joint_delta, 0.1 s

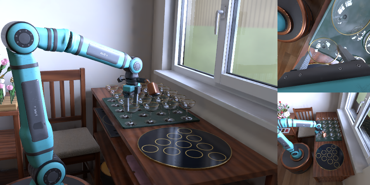R joints -53 -11 121 0 70 63, 341 366 865, 0 0 -100, 18 98 0, 86. Base. Camera 743 -934 1295, -26 93 -25, 96 28 3

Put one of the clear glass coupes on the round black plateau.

R501498495500506499496 B500500500
